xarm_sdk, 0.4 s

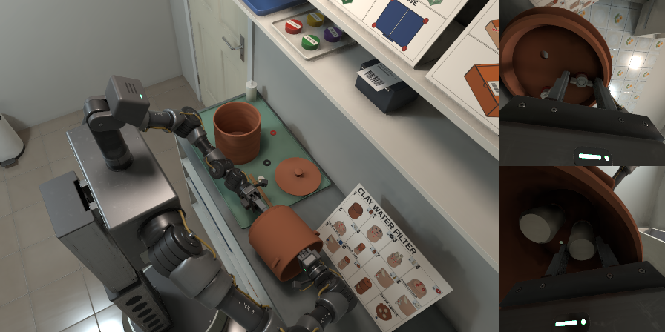R 433 -287 150, -6 100 -8, -19 6 98, 51. L 428 -163 142, 7 -99 8, -14 7 99, 47. Base. Camera 30 -645 1317, 32 49 -81, 85 -53 1
right.set_servo_cartesian([432.9, -287.3, 149.8, 94.5, 10.8, -175.7])
right.set_gripper_position(392)
left.set_servo_cartesian([428.2, -163.4, 142.3, 85.4, -7.8, 4.5])
left.set_gripper_position(359)
base.move(0.0, 0.0, 0.0)

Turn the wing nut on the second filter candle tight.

right.set_servo_cartesian([432.4, -287.2, 150.5, 93.7, 10.8, -175.9])
right.set_gripper_position(316)
left.set_servo_cartesian([428.0, -163.3, 142.4, 85.4, 36.8, 1.3])
